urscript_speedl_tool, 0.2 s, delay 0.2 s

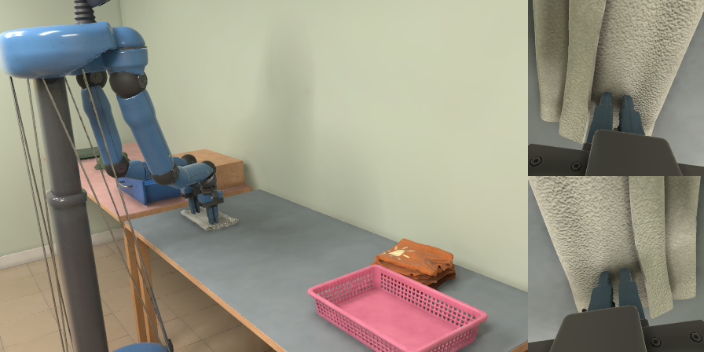R -258 734 2103, 4 100 2, 84 -4 54, 12. L -354 735 2254, 4 100 3, -84 5 -54, 12. Base. Camera 759, -2 25 97, 100 6 0

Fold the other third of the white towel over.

speedl(in_tool([0.000, 0.000, 0.000, 0.00, 0.00, 0.00]), a=5) # right
rq_move(224) # right
speedl(in_tool([0.001, 0.000, 0.003, 0.00, 0.00, 0.00]), a=5) # left
rq_move(221) # left
set_base([0.000, 0.000, 0.00])
